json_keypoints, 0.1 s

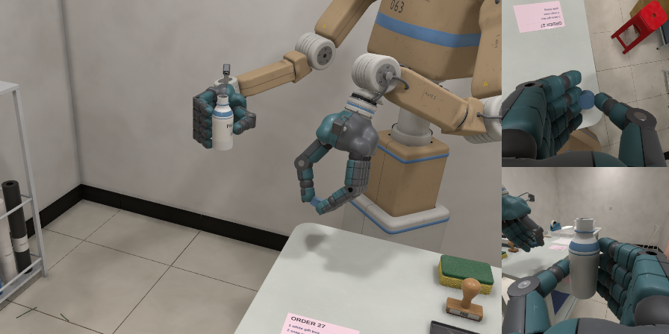R 680 61 159, 42 91 0, 91 -42 -1, 42, tips 0 -38 180, 43 30 183, 14 30 183, -14 30 183, -43 30 183. L 594 398 128, 40 11 -91, 57 -81 15, 20, tips 0 28 180, 43 -17 184, 14 -17 184, -14 -17 184, -43 -17 184. Camera 1120 1140 638, -39 -80 -45, -91 41 5
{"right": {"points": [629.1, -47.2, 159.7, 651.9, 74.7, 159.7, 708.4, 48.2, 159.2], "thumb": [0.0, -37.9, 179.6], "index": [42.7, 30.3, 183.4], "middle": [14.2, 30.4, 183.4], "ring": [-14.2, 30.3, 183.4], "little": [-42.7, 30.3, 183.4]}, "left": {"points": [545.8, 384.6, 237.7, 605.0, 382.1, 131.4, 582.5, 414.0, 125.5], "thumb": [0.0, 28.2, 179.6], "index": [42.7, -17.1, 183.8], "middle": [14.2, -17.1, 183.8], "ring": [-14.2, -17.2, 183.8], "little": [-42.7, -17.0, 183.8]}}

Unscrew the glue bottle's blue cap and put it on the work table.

{"right": {"points": [629.7, -47.2, 159.4, 659.4, 71.4, 159.5, 702.0, 51.4, 159.1], "thumb": [0.0, -13.5, 172.9], "index": [42.7, 17.7, 179.5], "middle": [14.2, 18.8, 179.6], "ring": [-14.2, 18.8, 180.4], "little": [-42.7, 18.8, 180.4]}, "left": {"points": [565.1, 424.2, 222.3, 595.5, 422.9, 105.6, 580.4, 442.0, 103.9], "thumb": [0.0, 4.3, 170.6], "index": [42.7, -5.4, 179.8], "middle": [14.2, -4.4, 178.8], "ring": [-14.2, -4.5, 178.9], "little": [-42.7, -5.3, 179.8]}}
